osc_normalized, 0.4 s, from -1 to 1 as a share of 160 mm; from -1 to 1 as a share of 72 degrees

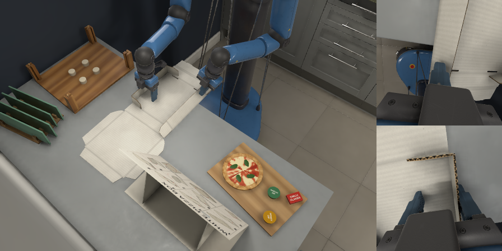R 509 -100 16, 5 -3 -100, 3 -100 3, 65. L 357 91 36, 14 -23 -96, 0 -97 24, 0. Base. Camera 1082 636 1109, -42 -37 -83, -65 76 -1

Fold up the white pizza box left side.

[0.000, 0.000, 0.000, 0.000, 0.000, 0.000, -0.40, -0.185, 0.201, 0.017, -0.072, -0.015, 0.005, 0.99, 0.000, 0.000, 0.000]
